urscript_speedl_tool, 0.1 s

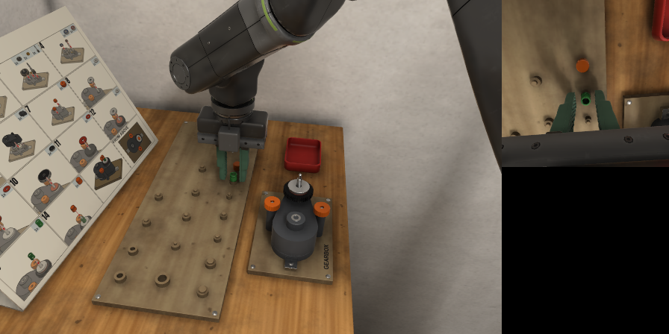R -20 474 596, 0 100 0, 99 0 -14, 25. Camera 498, 2 61 79, 100 -2 0

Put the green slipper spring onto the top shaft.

speedl(in_tool([0.000, 0.000, 0.000, 0.00, 0.00, 0.00]), a=5)
rq_move(240)
